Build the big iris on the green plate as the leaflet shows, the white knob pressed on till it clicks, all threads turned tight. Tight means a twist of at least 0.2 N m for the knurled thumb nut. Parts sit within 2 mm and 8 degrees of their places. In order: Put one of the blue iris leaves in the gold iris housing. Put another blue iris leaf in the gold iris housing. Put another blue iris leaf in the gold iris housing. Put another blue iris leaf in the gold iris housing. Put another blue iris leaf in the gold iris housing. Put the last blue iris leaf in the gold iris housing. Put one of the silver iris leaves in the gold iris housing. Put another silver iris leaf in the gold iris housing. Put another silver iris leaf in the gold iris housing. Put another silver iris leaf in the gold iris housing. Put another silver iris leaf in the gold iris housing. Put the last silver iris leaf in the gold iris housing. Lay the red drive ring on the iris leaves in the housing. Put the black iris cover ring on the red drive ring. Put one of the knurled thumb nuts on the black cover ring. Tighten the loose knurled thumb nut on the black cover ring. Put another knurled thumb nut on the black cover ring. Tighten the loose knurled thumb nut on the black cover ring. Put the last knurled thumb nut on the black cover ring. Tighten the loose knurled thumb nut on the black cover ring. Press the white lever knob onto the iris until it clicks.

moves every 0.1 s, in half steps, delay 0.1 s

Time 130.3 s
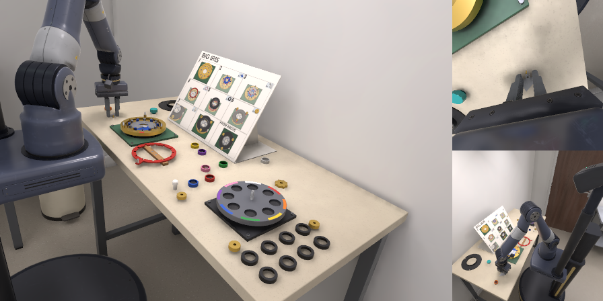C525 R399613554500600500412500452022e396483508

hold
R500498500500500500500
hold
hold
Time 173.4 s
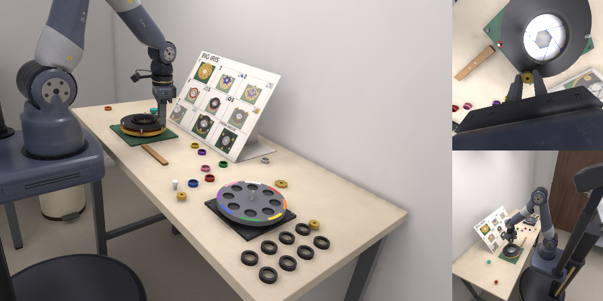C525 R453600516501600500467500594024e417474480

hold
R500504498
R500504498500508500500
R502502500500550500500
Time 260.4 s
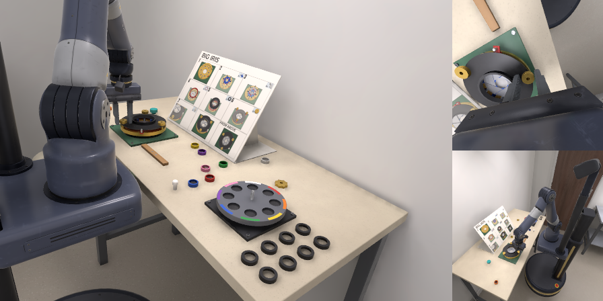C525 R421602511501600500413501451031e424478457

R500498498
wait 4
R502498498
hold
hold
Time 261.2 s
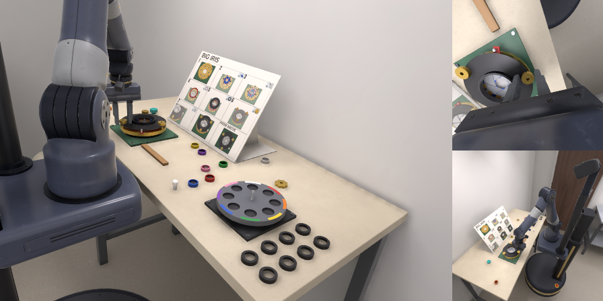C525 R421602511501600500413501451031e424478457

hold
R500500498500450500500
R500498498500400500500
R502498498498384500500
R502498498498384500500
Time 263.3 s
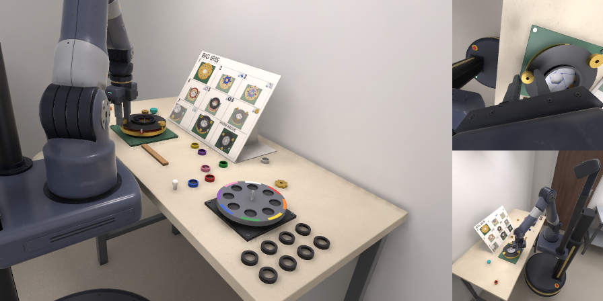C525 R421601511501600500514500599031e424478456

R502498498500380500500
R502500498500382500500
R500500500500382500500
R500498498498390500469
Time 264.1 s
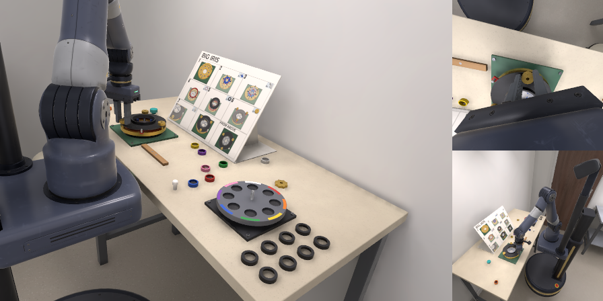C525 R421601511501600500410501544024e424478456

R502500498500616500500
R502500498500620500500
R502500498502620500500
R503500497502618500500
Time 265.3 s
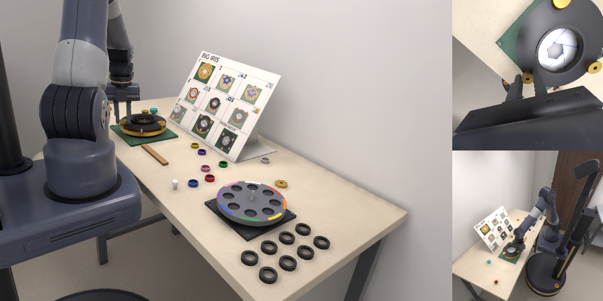C525 R421601511500600500600500503024e424478456

R501500496502618500500
R501500496500620500500
R501500496500620500500
R501500496500620500500
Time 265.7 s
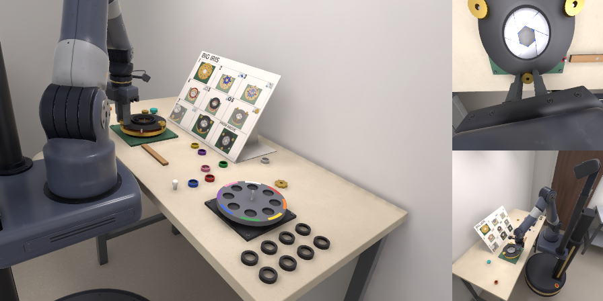C525 R421601511501600501565500424024e424478456

R501500496500620500500
R501500496500618500500
R502500498502618500500
R502500498502618500500
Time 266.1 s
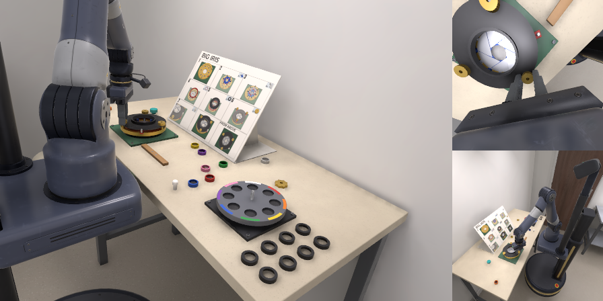C525 R421601511500600500481500402024e424478457

R502500498502618500500
R502500498502610500510
R502500498502570498507
hold
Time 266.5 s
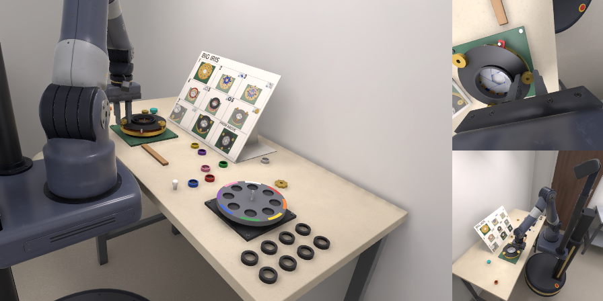C525 R421602511500600500415500448033e424478457

hold
hold
hold
R500498498500450502500
R500498498498400502500
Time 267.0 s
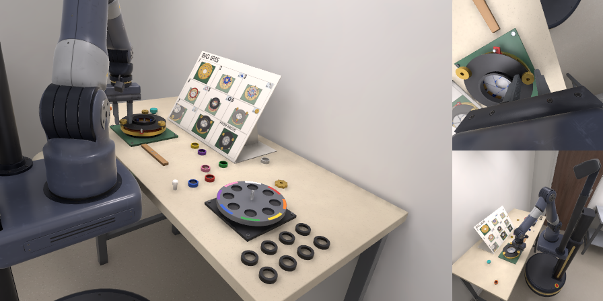C525 R421602511501600500415501447031e424478456

R502498500498384500500
R502500500500382500500
R500500498500382500500
R500498498500382500500
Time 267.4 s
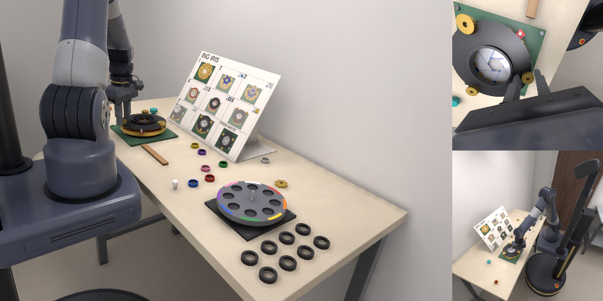C525 R421602511501600500487500401031e424478457

R500498498498382500500
R502498498498384500500
R502500498500382500500
R502500498500382500500
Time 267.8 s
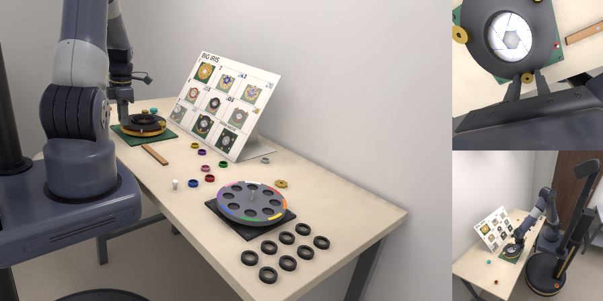C525 R421601511501600500569500428031e424478456

R500498500498382500500
R500498500498382500500
R502498498498380500500
R502498498500382500500
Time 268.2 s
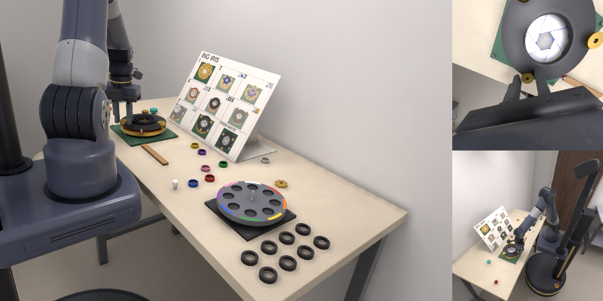C525 R421601511501600500600499510031e424478456

R500498498500384500500
R500500498498384500500
R502500498498382500500
R502498500500382500500
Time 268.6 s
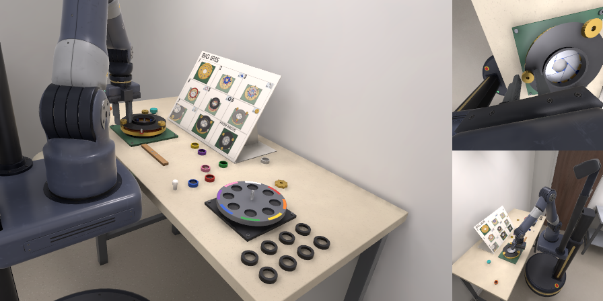C525 R421601511501600500555500584031e424478456

R500498498500382500500
R500500498498382500500
R502500498498380500500
R502498500500382500500
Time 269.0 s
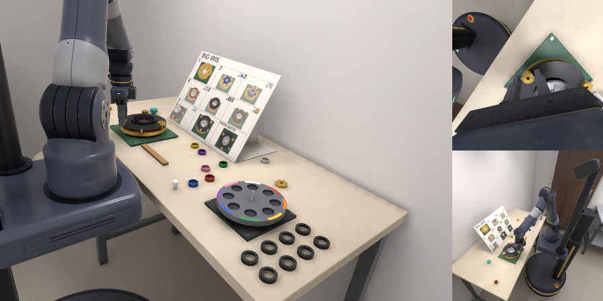C525 R421601511501600500468500595031e424478457

R502498498500384500500
R500498498500390500469
R500498498500432500500
R500498498500484500500
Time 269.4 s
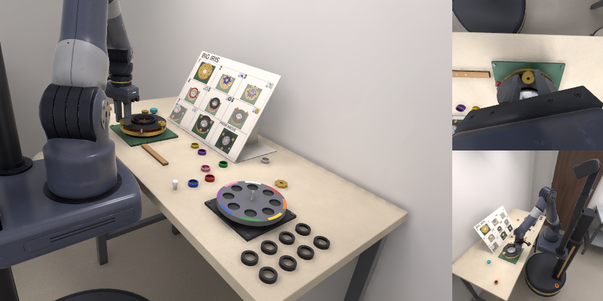C525 R421601511501600501409501541026e424478456

R502500498500546500500
R502500498500596500500
R502500498500616500500
R502500498502618500500
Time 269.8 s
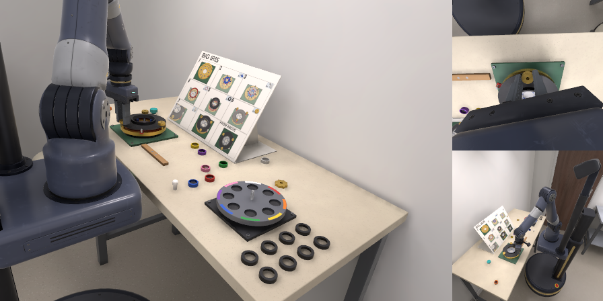C525 R421601511501600500436500577023e424478456

R502500498502616500500
R502500498502618500500
R502500498502618500500
R502500498502618500500
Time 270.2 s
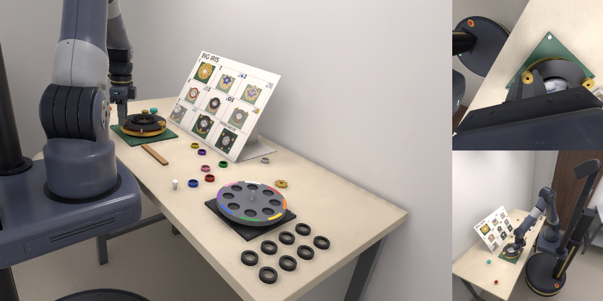C525 R421601511501600500519500598023e424478456

R502500498502618500500
R502500498502618500500
R502500498502620500500
R502500498502620500500
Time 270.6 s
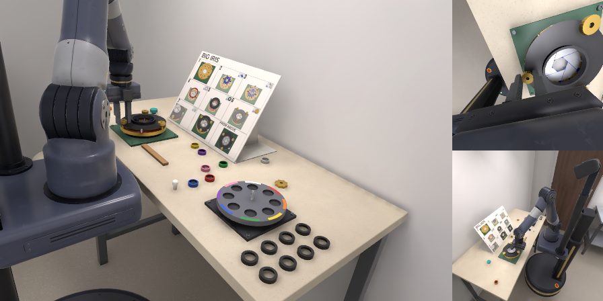C525 R421601511500600500589500546023e424478457

R501500496502618498500
R501500496502616498500
R501500496502618500500
R501500496500618500500
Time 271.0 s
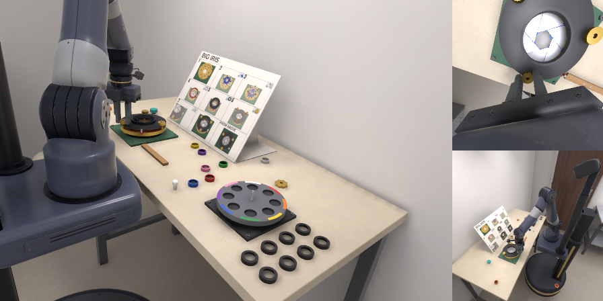C525 R421601511501600501591500460023e424478456

R501500496500618500500
R501500496500618500500
R502500498500618500500
R502500498502618500500
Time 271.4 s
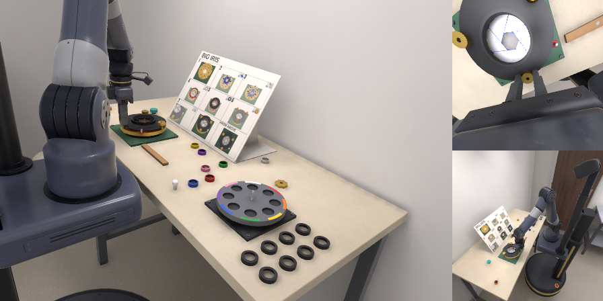C525 R421601511501600500525500403023e424478456

R502500498502618500500
R502500498502620500500
R502500498502618500500
R502500498502610500510
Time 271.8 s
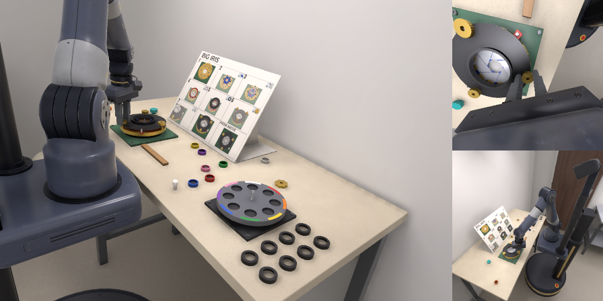C525 R421601511500600500440500420023e424478457

R502500498502570498508
hold
hold
R500498498500500500500
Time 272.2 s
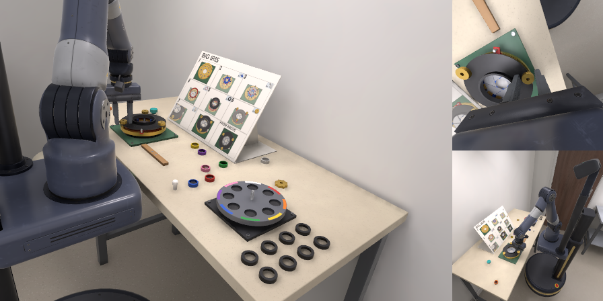C525 R421602511501600500413501452031e424478457

hold
hold
R502500500500450502500
R502500500500400502500
R502498498500384500500
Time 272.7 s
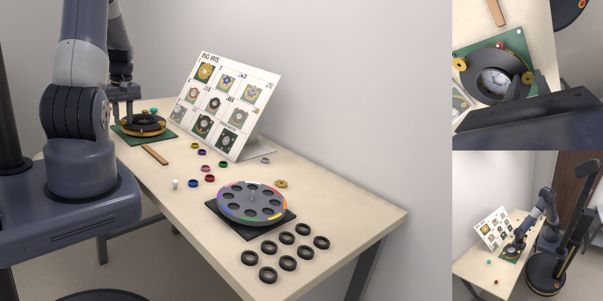C525 R421602511500600500436501423031e424478457

R500498498500382500500
R500498498498382500500
R500500498498382500500
R502500500500382500500
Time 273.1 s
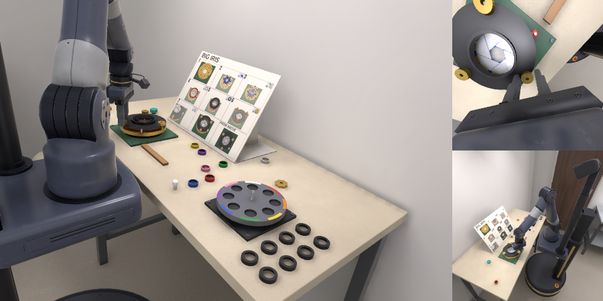C525 R421601511501600500520500402031e424478457

R502498500500384500500
R502498498498382500500
R500498498498382500500
R500498498500384500500
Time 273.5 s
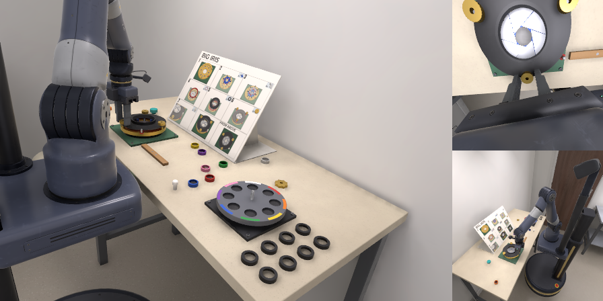C525 R421601511501600500589499454031e424478457

R500498498500382500500
R502500498498382500500
R502500500498382500500
R502498500500384500500
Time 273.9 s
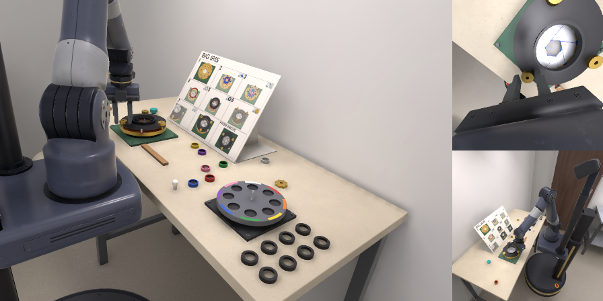C525 R421601511501600500592499540031e424478457

R500498498500382500500
R500498498498382500500
R502500498498382500500
R502500498500384500500
